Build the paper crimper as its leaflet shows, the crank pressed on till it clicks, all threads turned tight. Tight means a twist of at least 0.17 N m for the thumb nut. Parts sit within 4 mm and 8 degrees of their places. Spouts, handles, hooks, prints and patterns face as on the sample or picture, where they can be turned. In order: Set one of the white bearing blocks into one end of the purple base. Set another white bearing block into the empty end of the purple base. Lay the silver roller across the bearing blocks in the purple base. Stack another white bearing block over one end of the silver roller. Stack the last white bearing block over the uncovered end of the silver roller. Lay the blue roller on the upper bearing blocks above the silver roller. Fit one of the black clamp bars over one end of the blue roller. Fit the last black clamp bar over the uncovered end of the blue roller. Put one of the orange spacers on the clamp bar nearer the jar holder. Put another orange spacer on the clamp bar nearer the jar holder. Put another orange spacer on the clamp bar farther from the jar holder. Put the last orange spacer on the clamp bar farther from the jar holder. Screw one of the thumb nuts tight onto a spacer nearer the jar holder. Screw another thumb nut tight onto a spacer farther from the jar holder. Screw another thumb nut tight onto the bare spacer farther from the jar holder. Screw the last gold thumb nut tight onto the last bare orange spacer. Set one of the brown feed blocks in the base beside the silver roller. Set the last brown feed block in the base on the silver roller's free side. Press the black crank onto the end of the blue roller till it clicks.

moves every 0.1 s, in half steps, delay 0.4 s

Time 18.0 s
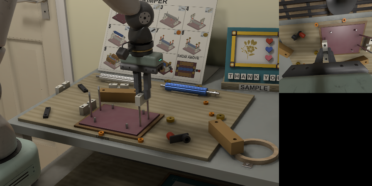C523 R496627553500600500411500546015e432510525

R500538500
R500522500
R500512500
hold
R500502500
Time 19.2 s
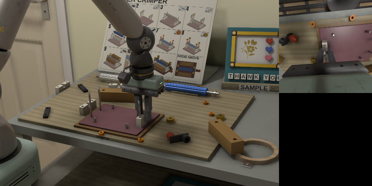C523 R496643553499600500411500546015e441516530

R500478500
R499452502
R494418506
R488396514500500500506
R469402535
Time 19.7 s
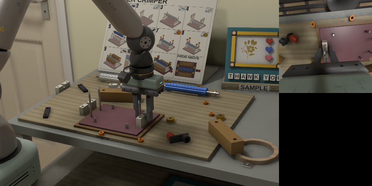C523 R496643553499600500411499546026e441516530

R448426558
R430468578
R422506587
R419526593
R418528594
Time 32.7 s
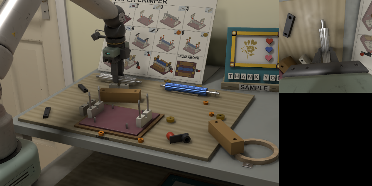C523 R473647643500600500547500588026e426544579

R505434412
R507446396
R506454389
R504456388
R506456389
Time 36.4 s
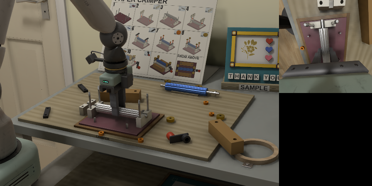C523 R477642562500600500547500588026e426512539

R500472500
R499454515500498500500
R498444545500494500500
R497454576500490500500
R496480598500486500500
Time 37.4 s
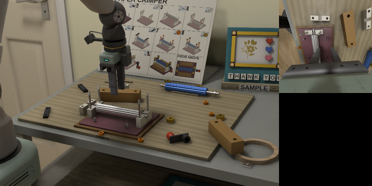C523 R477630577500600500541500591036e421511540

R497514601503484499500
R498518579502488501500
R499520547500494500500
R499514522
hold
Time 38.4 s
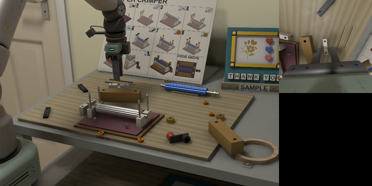C523 R475637621500600499519501598031e425528564

R500538500
R500538500
R499530497
R499520497
R500508500
hold
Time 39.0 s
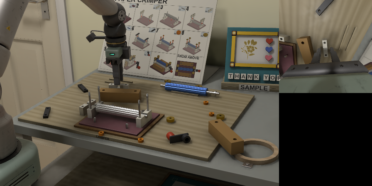C523 R475641621500600500519500598031e426530566

hold
R500500500500500500479
hold
hold
hold
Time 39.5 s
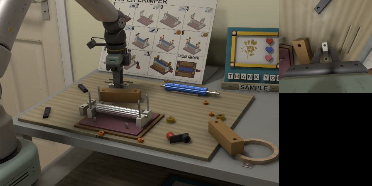C523 R475646621500600500519500598031e427532568

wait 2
R499476497500498500500
R497452489500492500500
R488432464500474500500
R480424437500452500500
R472432409500434500500
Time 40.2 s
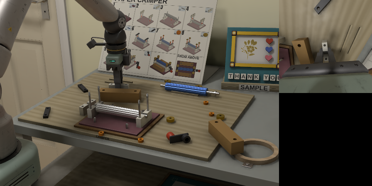C523 R475646621500600500519500598015e427532568

R467450395500422500500
R464462387498416499500
R462464386497414501500
R464468391497416501500
R468474400498424499500
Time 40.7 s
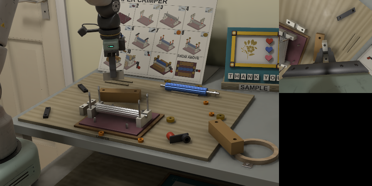C523 R471629608501600500485500599015e423518551

R477488426500444500500
R486502456499466502500
R494508481497484501500
hold
hold
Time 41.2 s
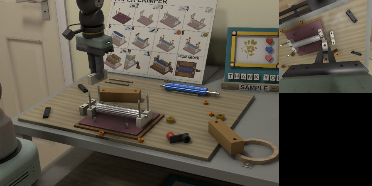C523 R461620578501600501420501560015e414505524

hold
R502510501
R502520501
R502522501
R500518500
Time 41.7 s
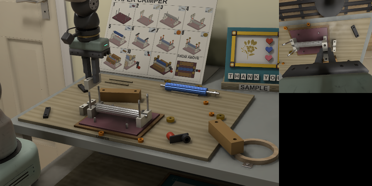C523 R459620572501600500411501546015e412504521

R500518500
R500516500
hold
R500502500
hold
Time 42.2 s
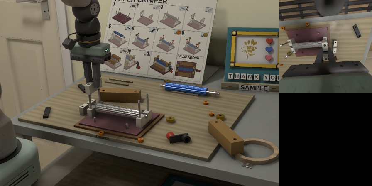C523 R459624572501600500411501547015e414505523

hold
R500518500
R500534500
R500540500
R500534500
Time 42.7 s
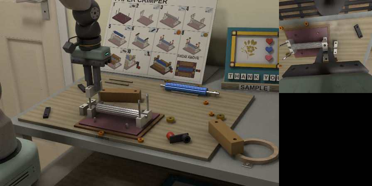C523 R459627572501600500412501547015e415505525

R500524500
R500514500
hold
hold
R500500500500500500511
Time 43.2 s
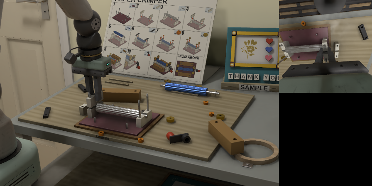C523 R459635572501600500412501547015e419507529

hold
hold
hold
R500498500
R500482500
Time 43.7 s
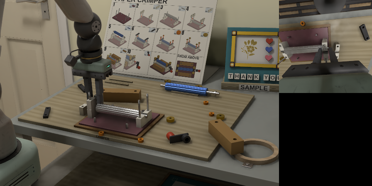C523 R459636572500600500412500547026e419508531

R499460502
R490434515500502500500
R481424531500504500500
R470458545500506500500
R466506550499508502506
R475548537
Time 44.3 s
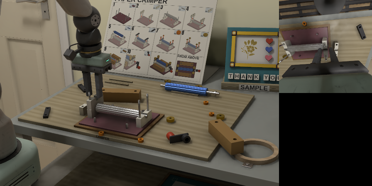C523 R459632572500600500412500547026e417506528

R489570517500502500500
R497562505
R499542502
R501520498
hold
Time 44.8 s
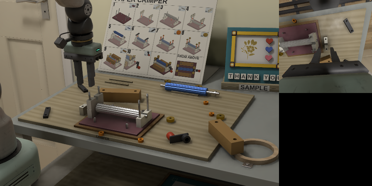C523 R452629583500600499414500551032e414506529

R500500500
hold
R500502500
R500516500
R500532500
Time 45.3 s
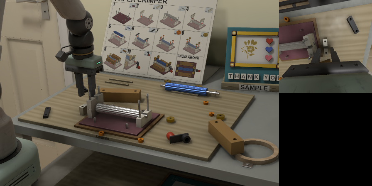C523 R452637583500600500414500551032e418509536

R500536500
R500530500
R500520500
R500512500
R500504500
hold
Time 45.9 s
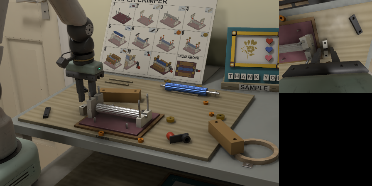C523 R452642583500600499414500551032e421511539

R500500500502500501479
R500500500
R500500500500500500500
hold
hold
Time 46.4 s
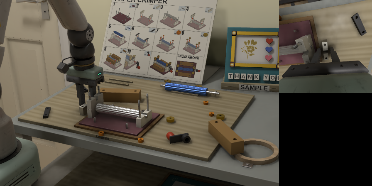C523 R452645583500600500414500551032e422512541

R500500500500500500495
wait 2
R500476500
R501450498
R506418494
R516398491
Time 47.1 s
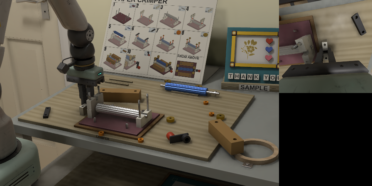C523 R452645583500600500414500551015e422512541

R536394476500498500500
R555410462
R578446445500498500500
R595480436500496500500
R605498430
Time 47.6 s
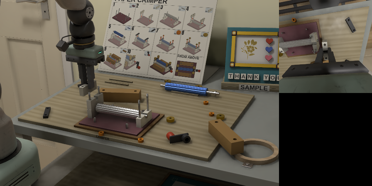C523 R455626581500600500414500551015e415506530

R602504431498496499500
R597508435
R587510441498498499500
R563514457500498500500
R534518475
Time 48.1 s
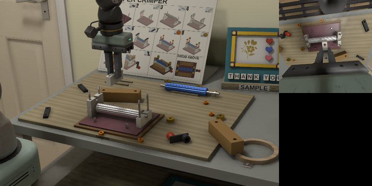C523 R479616565499600501413499549015e417505522

R515512490
hold
R500500500
hold
R500502500
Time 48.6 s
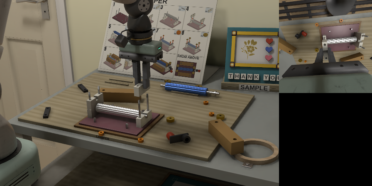C523 R496619553499600500412499547015e428508524

R498510499
R498518499
R498522499
R500520500
R500518500
R499516502
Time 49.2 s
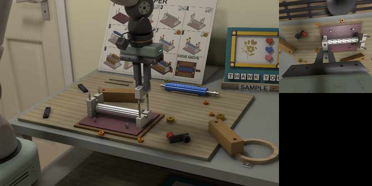C523 R496621553500600500412500547015e428509524

hold
R500502500
hold
hold
R500518500
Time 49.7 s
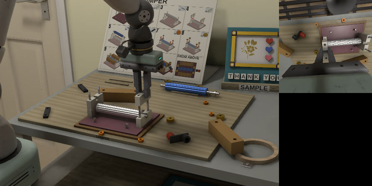C523 R496626553500600500412500547015e431510526

R500534500
R500540500
R500534500
R500524500
R500512500
hold
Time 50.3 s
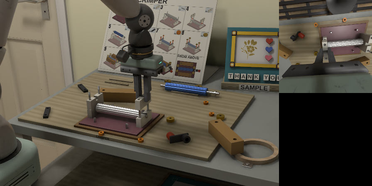C523 R496630553499600500412499547015e433511528

hold
R500500500
hold
R500500500500500500511
hold
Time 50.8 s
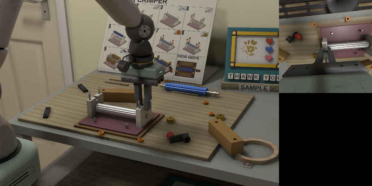C523 R496635553500600500412500547015e436513529

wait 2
R500498500
R500480500
R502460505500496500500
R515442527500480500500
R531440551500462500515
R546464573500444500500
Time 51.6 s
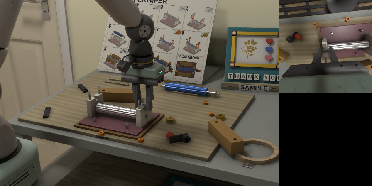C523 R496635553500600500412500547026e436513529

R553494591500430500500
R560512599500426500500
R560516599501424498500
R561518597501426498500
R558518598501426498500
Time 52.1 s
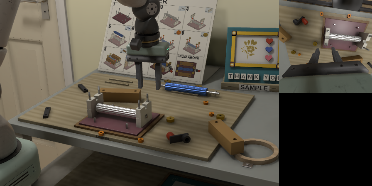C523 R502623563500600500402500521041e436513530

R560520599501426498500
R557520595501428498500
R553528586501434498500
R545536572501444498500
R529538548501464498500
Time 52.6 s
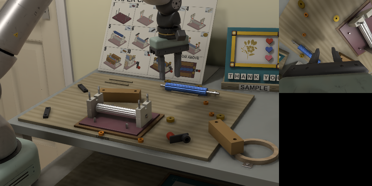C523 R517626588500600500409499458041e453528542

R513532523502484501500
R503516506502494501500
R502506501
hold
R500500500
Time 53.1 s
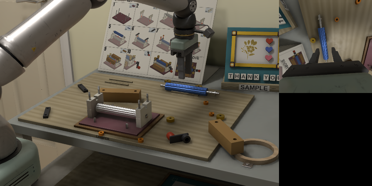C523 R531635611500600499451500413041e466550553

R500502500
R500518500
R500538500
R500544500
R500536500
R500524500
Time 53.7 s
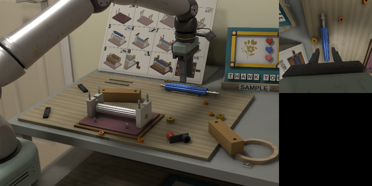C523 R531637612500600500454500411041e467553554

R500514500
hold
hold
R500500500500500500478
hold
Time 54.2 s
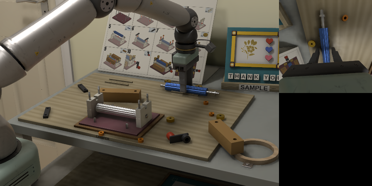C523 R531646612499600500454500411041e469556555

hold
hold
hold
hold
R498478499
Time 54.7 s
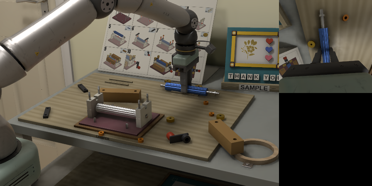C523 R531647612500600500453500411026e469557555

R494454494
R472436473
R447432450
R427438433e440390451
R419454423
R414462420
R413464418
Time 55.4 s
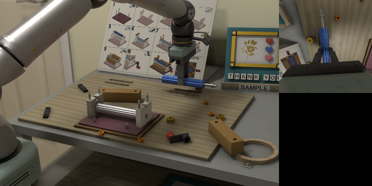C523 R527637608500600500454500411026e466549552

R412466420
R414466420
R412464420
R416470420
R422490425
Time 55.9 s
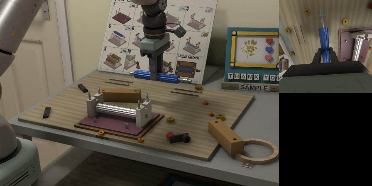C523 R504625587500600501453501412026e448522536

R432512437
R458528461
R484530484
R497520496
hold
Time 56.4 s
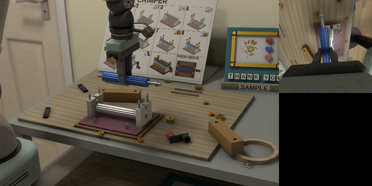C523 R483619568500600501453501412026e427507521

hold
hold
R500516500
R498532499
R500534500
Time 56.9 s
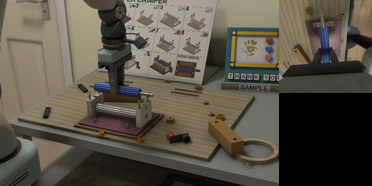C523 R477625562499600500453500412026e425506520

R500524500
R500520500
R500516500
R500512500
R500508500
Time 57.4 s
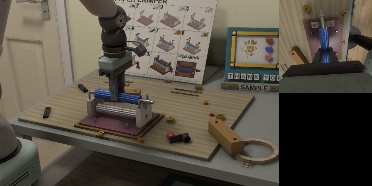C523 R477631562499600500454500411026e428508521

R500504500
hold
hold
R500502500500500500510
hold
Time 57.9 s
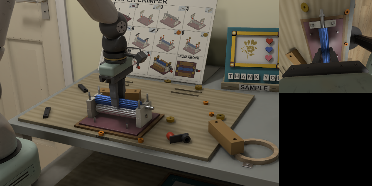C523 R478635562499600500453500411026e431509523

hold
hold
R500488500
R500470500
R484452505500496500500
R456442514500488500500
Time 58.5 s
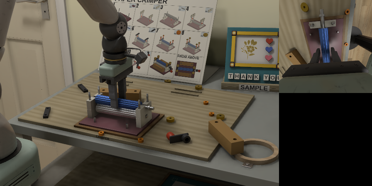C523 R478635562499600500453500411036e431509523

R425452525500480500500
R404478534500474500500
R393496537500472500540
R390504538500470500540
R390506538500470500525
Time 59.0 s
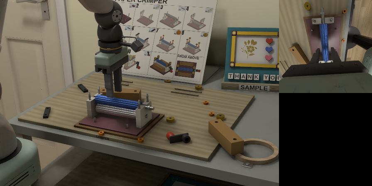C523 R473626564500600500457500410036e423506519

R390506538500470500500
R394512535500472500500
R404528534499474502500
R425550529499480502500
R449570518502486501500
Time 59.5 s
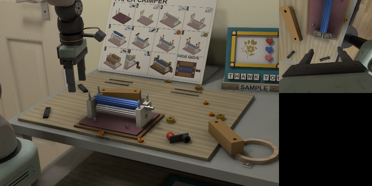C523 R444623574500600500483500401083e410503517

R472568510502492501500
R489550503
R497530501
R500512500
hold
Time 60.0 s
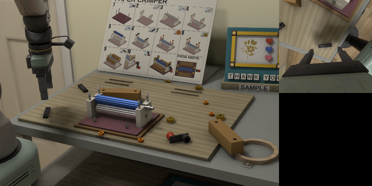C523 R422632581501600500503500400083e412505526

hold
hold
R500514500
R500528500
R500530500
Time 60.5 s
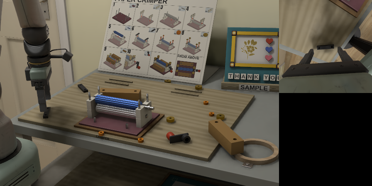C523 R420642582500600500506500400083e416507532

R500524500
R500516500
R500510500
hold
hold
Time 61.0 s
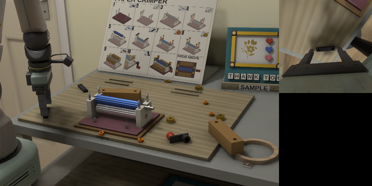C523 R420645582500600500506500400083e418509537

R500500500500500500481
hold
hold
hold
R500500500500500500495
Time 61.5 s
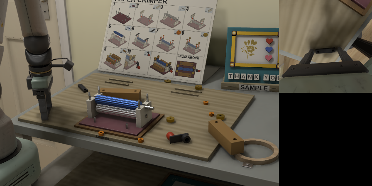C523 R420649582500600500506500400083e419510539

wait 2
R508478498500504500500
R522456494500508500500
R553440486500520500500
R584434480500532500500
R599434474500538500500
R604438473498542499500
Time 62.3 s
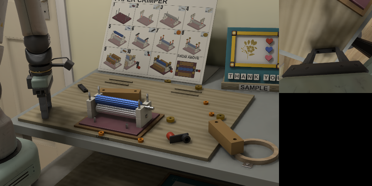C523 R421647582500600500504500400067e418509537

R604442473498542499500
R596450475500538500500
R571472482500528500500
R545492488500516500500
R522500494498508499500
